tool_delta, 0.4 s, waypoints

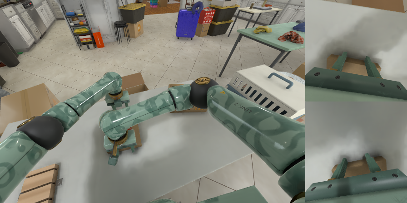R -119 523 188, 1 100 -5, -97 0 -24, 55. L -177 521 419, -1 100 4, 97 0 23, 55. Base. Head -12 47. Camera 1343, 0 74 68, 100 0 0

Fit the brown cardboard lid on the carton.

R495499453500498500499 L497502455500498501500 B500500500 E500500
